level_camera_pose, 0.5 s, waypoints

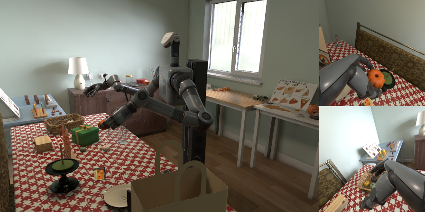R -532 407 1786, -56 58 -59, -72 0 69, 84, tips 17 -4 124, 28 96 125, 6 97 124, -17 97 121. L -258 404 1102, -73 64 24, 20 -14 97, 36, tips 17 -10 124, 26 -79 125, 6 -45 63, -14 -43 56. Base. Camera 715, 0 27 96, 100 -1 0
R367602697444558441428500569084t500500500i500500500m500500500r500500500 L435601526427564524520486597036t500500500i500500500m500500500r500500500 B500500500

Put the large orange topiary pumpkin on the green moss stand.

Rt500501500i500499500 L389610517426563524519486597020t502486499i499514498
